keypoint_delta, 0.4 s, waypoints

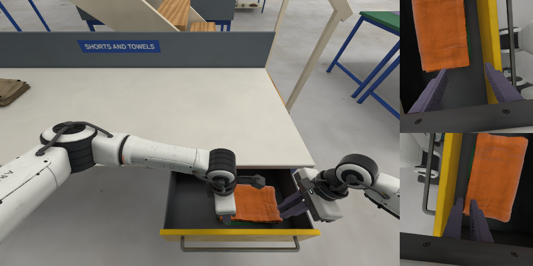R 274 572 152, -25 97 -6, 0 6 100, 14. L 83 567 165, 15 99 -3, 0 -4 -100, 73. Base. Head 0 49. Camera 1356, 0 76 65, 100 0 0

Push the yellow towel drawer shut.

R494470467489498513489496499 L413458510540493488541488526 B500500500
